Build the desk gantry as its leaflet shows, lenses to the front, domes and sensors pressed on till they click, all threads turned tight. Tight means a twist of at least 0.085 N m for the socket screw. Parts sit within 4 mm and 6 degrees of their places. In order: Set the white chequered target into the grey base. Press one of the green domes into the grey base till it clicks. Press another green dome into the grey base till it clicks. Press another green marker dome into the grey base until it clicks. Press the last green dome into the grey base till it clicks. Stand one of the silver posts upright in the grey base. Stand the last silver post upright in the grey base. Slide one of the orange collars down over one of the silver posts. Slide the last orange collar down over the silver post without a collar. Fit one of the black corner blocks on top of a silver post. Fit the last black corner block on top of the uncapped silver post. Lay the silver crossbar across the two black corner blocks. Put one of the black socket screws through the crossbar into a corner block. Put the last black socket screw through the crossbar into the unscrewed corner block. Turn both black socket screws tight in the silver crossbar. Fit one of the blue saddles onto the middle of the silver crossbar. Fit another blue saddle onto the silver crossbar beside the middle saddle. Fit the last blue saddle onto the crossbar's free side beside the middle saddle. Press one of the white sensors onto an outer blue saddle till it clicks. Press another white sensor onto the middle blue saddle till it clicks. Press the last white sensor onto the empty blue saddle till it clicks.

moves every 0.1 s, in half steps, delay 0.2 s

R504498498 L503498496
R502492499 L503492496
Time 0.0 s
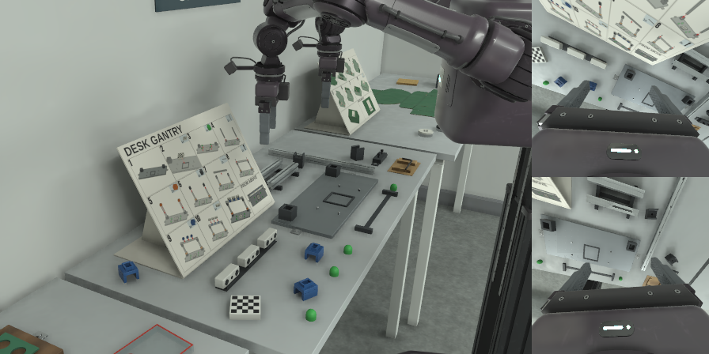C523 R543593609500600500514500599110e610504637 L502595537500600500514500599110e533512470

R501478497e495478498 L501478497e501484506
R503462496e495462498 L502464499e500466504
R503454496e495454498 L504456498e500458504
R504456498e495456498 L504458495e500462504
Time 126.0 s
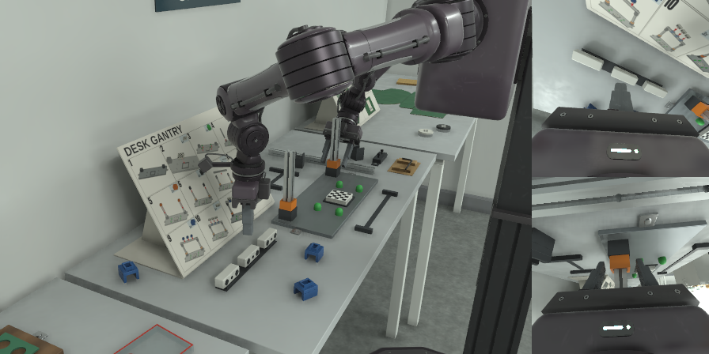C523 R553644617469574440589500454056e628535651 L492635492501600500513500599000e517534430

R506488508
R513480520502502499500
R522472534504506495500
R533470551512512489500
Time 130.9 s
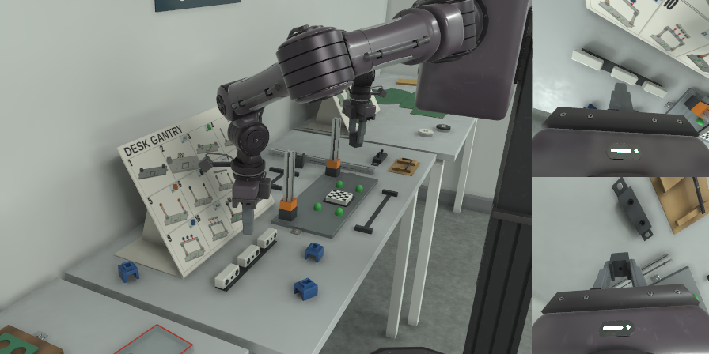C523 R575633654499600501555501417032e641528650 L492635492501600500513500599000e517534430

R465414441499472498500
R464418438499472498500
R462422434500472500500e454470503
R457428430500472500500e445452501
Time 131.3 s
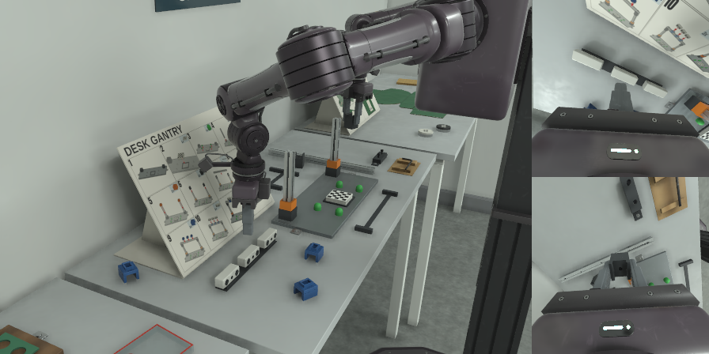C523 R568616643500600500570501428032e639525651 L492635492501600500513500599000e517534430

R456438428500474500500e436442497
R460446431500476500500e435440491
R467464440497478499500e439444486
R475480455497484499500e450456485
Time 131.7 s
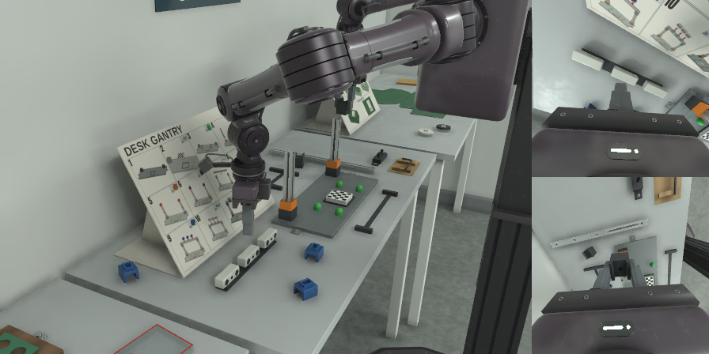C523 R557600626499600501584501446032e625512650 L492635492500600500513500599000e517534430

R484492472500490500500
R494502485
hold
hold
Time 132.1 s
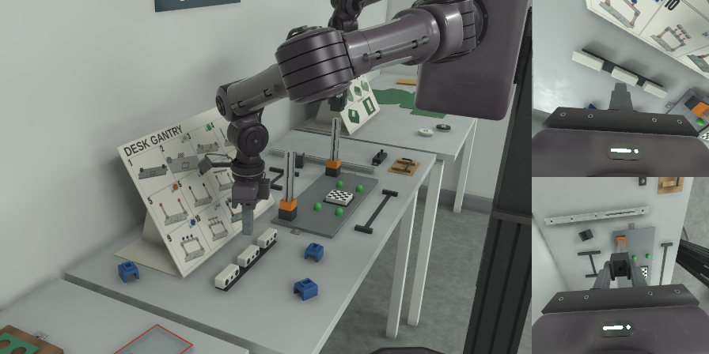C523 R553598619500600501589500453032e618506648 L492635492501600500513500599000e517534430

hold
hold
hold
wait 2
R503500501
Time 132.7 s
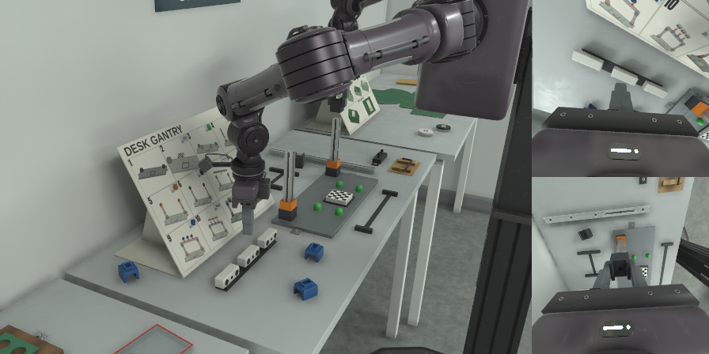C523 R553598619500600500588500453032e617507648 L492635492501600500513500599000e517534430

hold
R503498501
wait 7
R504506498
R504514498498498501500
R504522495
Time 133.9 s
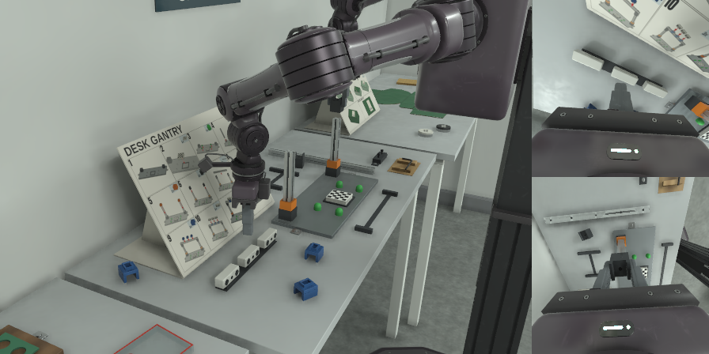C523 R553599619500600500588500453032e617507648 L492635492501600500513500599000e517534430

R504524495
R504520498
R504516498
R502516499
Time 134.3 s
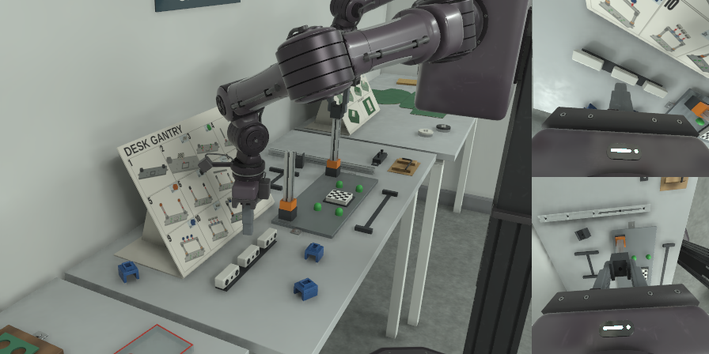C523 R554604619500600500589500454032e616509649 L492635492501600500513500599000e517534430

R503518501
R503518501
R502514499
R502510499501500502500
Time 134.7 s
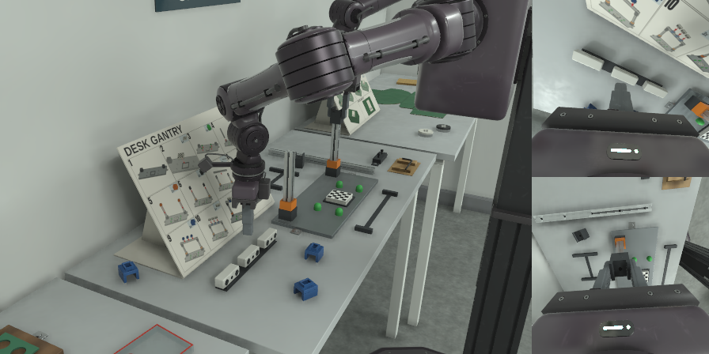C523 R554607619500600500589500454032e616510649 L492635492501600500513500599000e517534430

R502506499
hold
hold
R503502501500500500524
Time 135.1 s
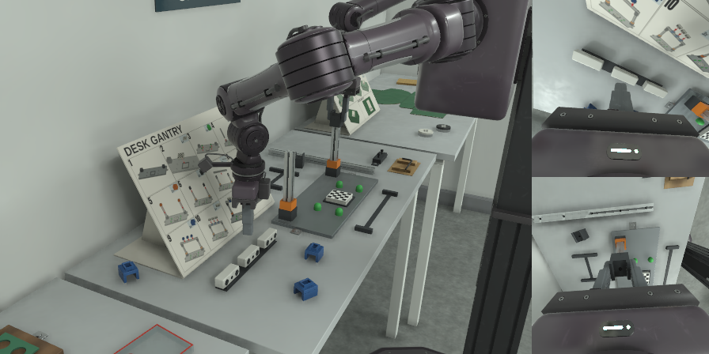C523 R554609619499600500589501454032e615511649 L492635492501600500513500599000e517534430

hold
hold
hold
hold
hold
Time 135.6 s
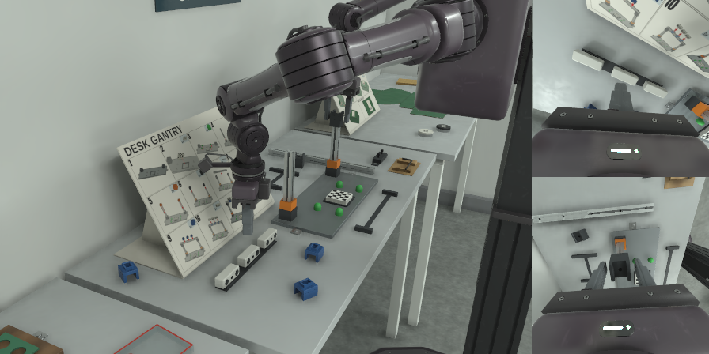C523 R554610619500600500589500454055e615511649 L492635492501600500513500599000e517534430

R504492498
R502484499
R502468499
R502452499
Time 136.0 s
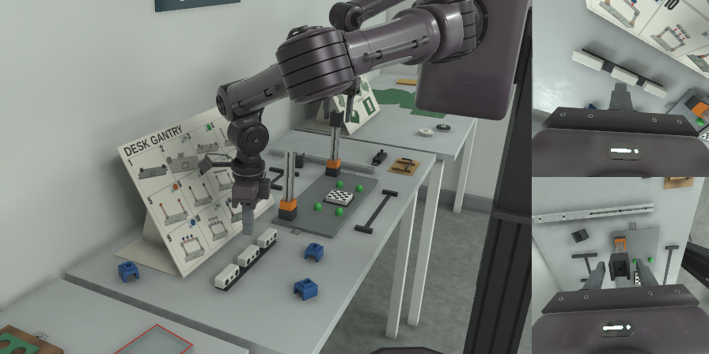C523 R554608619499600500589501454056e615511649 L492635492501600500513500599000e517534430

R496442502
R488440508496498502500e503474492
R474454515494496501500
R459482525490494503500
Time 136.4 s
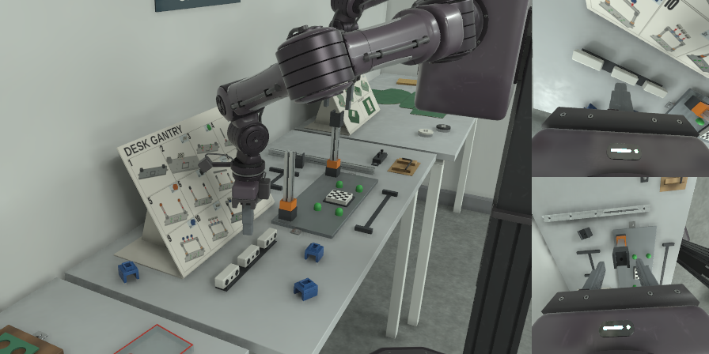C523 R552596619499600499589501455056e618506648 L492635492501600500513500599000e517534430

R449518533488492506500
R444550540486490507500
R447570541486490507500
R455582539486490507500
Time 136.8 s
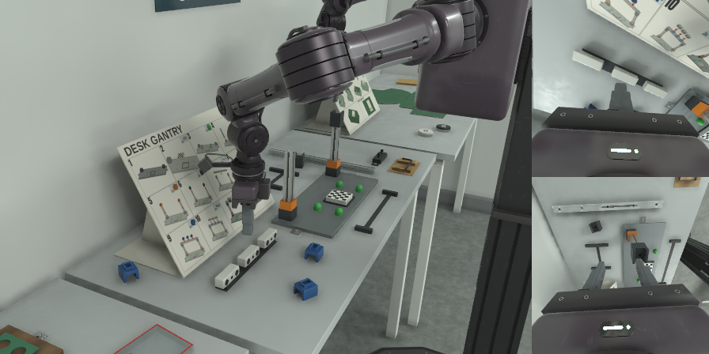C523 R543597625496600491591500459056e616507648 L492635492501600500513500599000e517534430

R465590533484490508500
R473594532484490508500
R480594531485490506500
R485594528487490505500
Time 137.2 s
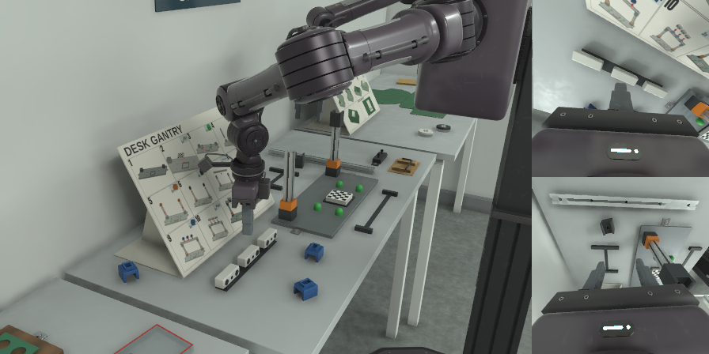C523 R533616633493597479594500466056e608515648 L492635492501600500513500599000e517534430

R489586522489492505500
R492570515491494505500
R496548509496496505500
R500530504497500504500
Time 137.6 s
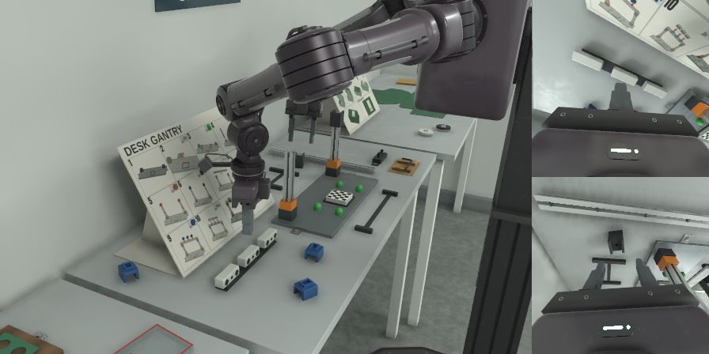C523 R529636639492595469596499473056e599526646 L492635492501600500513500599000e518534430

R503514501
R503504501500500500500
hold
hold
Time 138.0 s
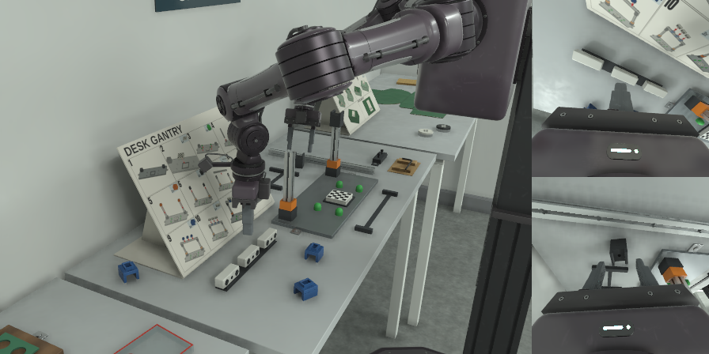C523 R529642640491594466597500474056e596532644 L492635492500600500513500599000e518534430

R502506499
R502516499
R502528499
R502534499502498499500
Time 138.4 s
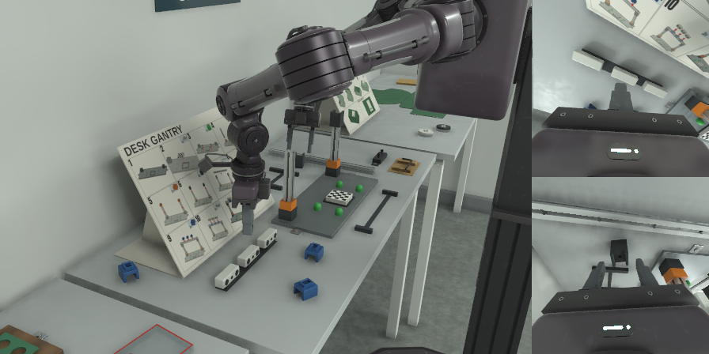C523 R528643640491594467597500474056e595532644 L492635492501600500513500599000e518534430

R503530501
R502520499
R502510499
hold
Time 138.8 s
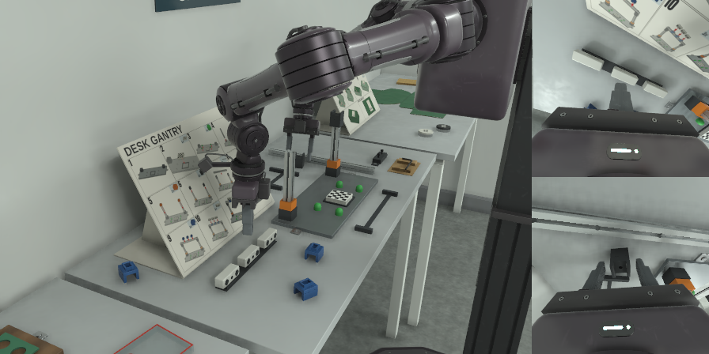C523 R528650640492594467597500475056e593536642 L492635492501600500513500599000e518534430

hold
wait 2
R503498501501500502460
R503498501501500502460
R502498499500500500460
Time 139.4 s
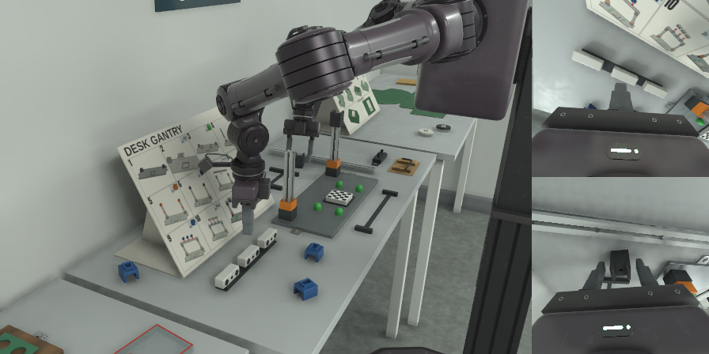C523 R528651640492594467597500475056e592537642 L492635492501600500513500599000e518534430

hold
R504498498500500500460
R504498498500500500468
hold
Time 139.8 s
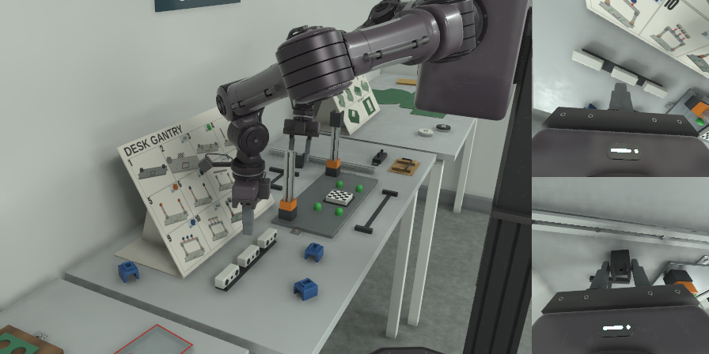C523 R528651640491594467597500475032e592537642 L492635492501600500513500599000e518534430

R502488499
R502476495
R501464479500502500500
R499452462
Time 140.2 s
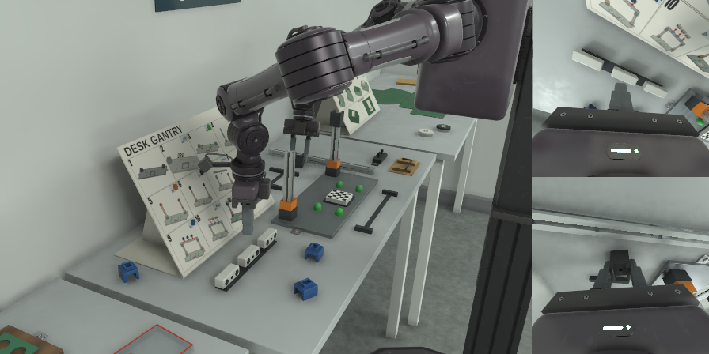C523 R528649640491594467597500475032e593536642 L492635492501600500513500599000e518534430

R494444440500504500500
R490442424498506501500
R491444412500506500500e502470504
R489446404500506500500
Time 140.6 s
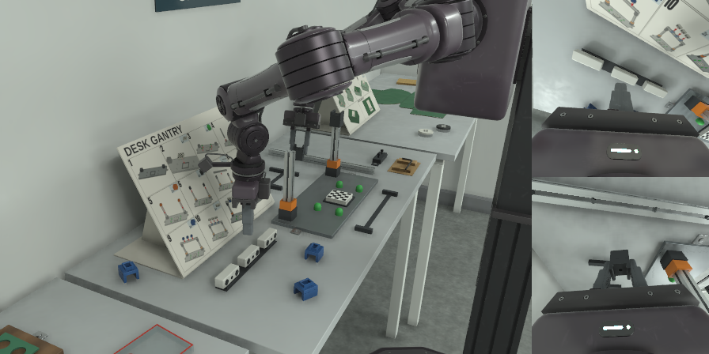C523 R527640632491594468596500473032e597531645 L492635492501600500513500599000e518534430

R488448403500506500500
R488450403497506499500
R488450403498506501500
R490450402500506500500
